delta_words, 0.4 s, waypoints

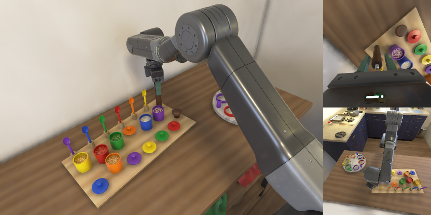R -54 520 754, 0 100 0, 19 0 -98, 44. Base. Camera 631, -4 64 77, 100 7 0

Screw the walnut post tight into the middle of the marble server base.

R up 1 tipaway 0 close 44 B500500500
